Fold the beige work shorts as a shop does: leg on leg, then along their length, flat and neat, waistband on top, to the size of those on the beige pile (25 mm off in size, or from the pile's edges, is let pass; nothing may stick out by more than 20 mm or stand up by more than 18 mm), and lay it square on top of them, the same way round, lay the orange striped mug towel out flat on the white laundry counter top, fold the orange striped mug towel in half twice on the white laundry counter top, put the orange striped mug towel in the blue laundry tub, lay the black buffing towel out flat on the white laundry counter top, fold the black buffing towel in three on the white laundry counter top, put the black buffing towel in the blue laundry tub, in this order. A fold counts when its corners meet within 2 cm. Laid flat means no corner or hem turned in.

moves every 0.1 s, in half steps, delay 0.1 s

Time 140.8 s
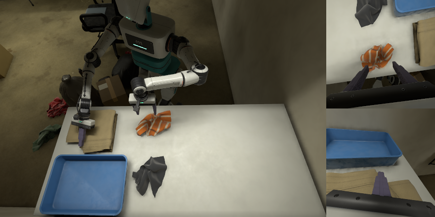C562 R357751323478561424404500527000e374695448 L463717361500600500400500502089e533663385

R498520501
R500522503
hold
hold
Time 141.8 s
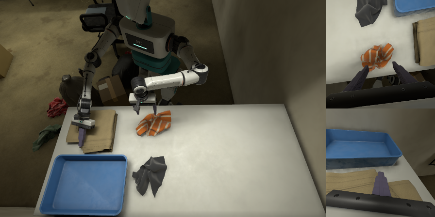C562 R357751323478560423404500527000e374696448 L463717361500600500400500502089e533663385

R500524503
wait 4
R500526503
hold
hold
R500514503506500498500
R499502506509502498510
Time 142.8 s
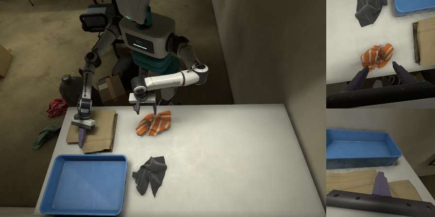C562 R357751323478560423404500527000e374696448 L463717361500600500400500502089e533663385

R500486510507502500507
R502470516506500498514
R501462522504500499500
R504466525504500499514
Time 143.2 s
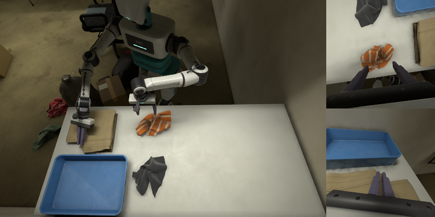C562 R357749324478563425404500528010e371692449 L463717360500600500400500502089e533663385

R507470530
R509472538502500499511
R512478546
R514482549504500499505
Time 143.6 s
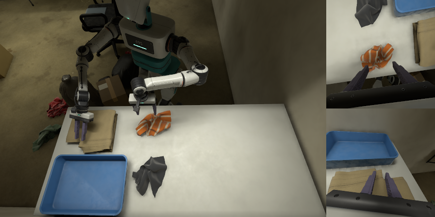C562 R359740332479564427404500528035e362687455 L463717361500600500400500502089e533663385

R512488543e468480527
R510492533e477486522
R506498518e488494511
Re498496501
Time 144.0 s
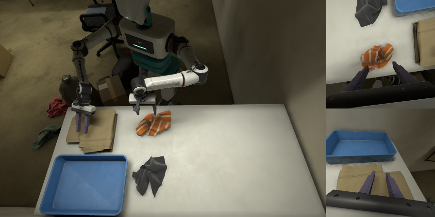C562 R361737340479566428404500528040e355683462 L463717361500600500400500502089e533663385

hold
R500502500
R501500502502498499503 L502500499
R513494508504494499500 L511500502498504501500
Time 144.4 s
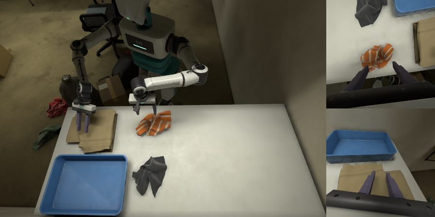C562 R362737342479566428404500528040e354682462 L463717361500600500400500502089e533663385

R527484512504490499508 L522502503497508500497
R547478522509484498500 L535504506496512501500
R559476529512478499505 L542506506496516501500
R568476527512476499500 L545506506493518500500
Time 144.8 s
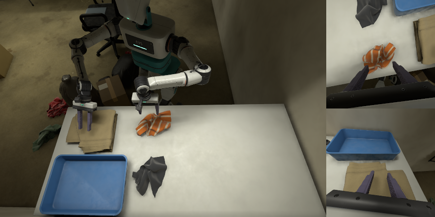C562 R367734345485569429402500520048e353680463 L468718361499600498400500507089e538664386

R568482524513476498505 L542508506494518499500
R568488521514476499500 L539512506494516499495
R570492517514476499504e514484489 L535514504496516501493
R574498512512476499500e521488482 L531514502494520502500e539508518
